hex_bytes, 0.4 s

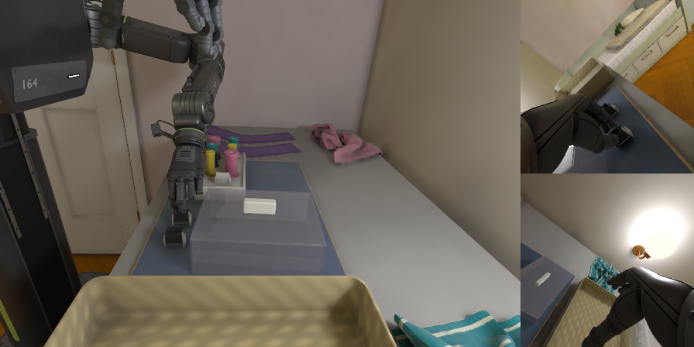R -91 9 285, 0 100 0, 99 0 -13, 81, tips 13 -10 103, 18 89 104, 3 90 105, -11 90 102, -24 88 86. L -142 310 485, 1 99 -11, -4 11 99, 7, tips 12 -28 105, 20 -46 106, 5 -50 105, -8 -33 55, -18 -33 50. Base. Camera 1143, 2 43 90, 100 -5 0

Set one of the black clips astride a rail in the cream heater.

800800800800800800000800800800800800800800800800800800800800800800800800800800800800FFF8007E980580080B80480082E804800800800800800800800800800
